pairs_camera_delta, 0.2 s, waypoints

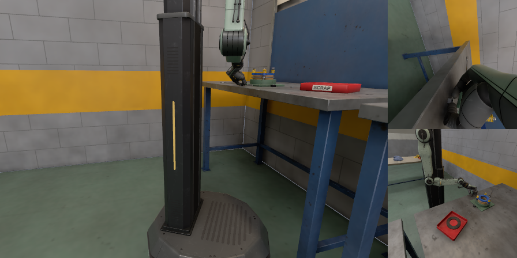R 304 -276 1355, 61 65 45, -37 -27 89, 3, tips 22 39 128, 24 71 130, 8 53 79, -14 50 70. Base. Camera 942, 1 -97 -26

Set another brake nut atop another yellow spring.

position x=-3 y=+0 z=-1 grip=-2 thumb thumb_x=+0 thumb_y=+1 thumb_z=+0 index index_x=+0 index_y=-2 index_z=-1 middle middle_x=+0 middle_y=+0 middle_z=+0 ring ring_x=+0 ring_y=+1 ring_z=+0 | base forward=+0 left=+0 turn_left=+0.0
